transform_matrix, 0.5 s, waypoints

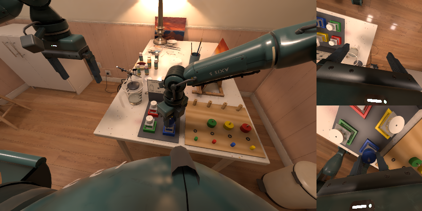R 391 6 86, -1 0 -100, 75 -66 -1, 38. L 389 314 271, 0 0 -100, 0 100 0, 110. Base. Camera 107 13 492, 66 11 -74, 16 -99 0
right matrix: 0.663 0.748 -0.010 0.391 0.748 -0.663 -0.003 0.006 -0.009 -0.005 -1.000 0.086; gripper: 0.038
left matrix: -1.000 -0.001 0.001 0.389 -0.001 1.000 0.000 0.314 -0.001 0.000 -1.000 0.271; gripper: 0.110
base: 0.000 0.000 0.000

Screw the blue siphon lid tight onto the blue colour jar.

right matrix: 0.959 -0.284 -0.002 0.393 -0.284 -0.959 0.000 0.007 -0.002 0.001 -1.000 0.085; gripper: 0.030
left matrix: -1.000 -0.001 -0.001 0.390 -0.001 1.000 -0.001 0.314 0.001 -0.001 -1.000 0.270
